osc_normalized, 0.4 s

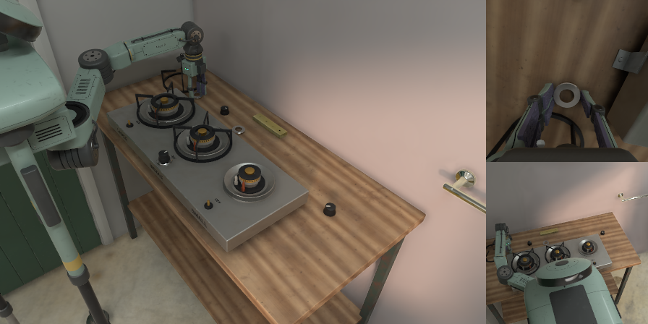R 785 275 20, 0 0 -100, -97 -26 0, 46. Base. Camera 68 -924 840, 47 59 -65, 79 -62 1

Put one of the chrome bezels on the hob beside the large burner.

[-0.141, -0.055, 0.393, 0.002, 0.000, 0.121, 0.43, 0.000, 0.000, 0.000]
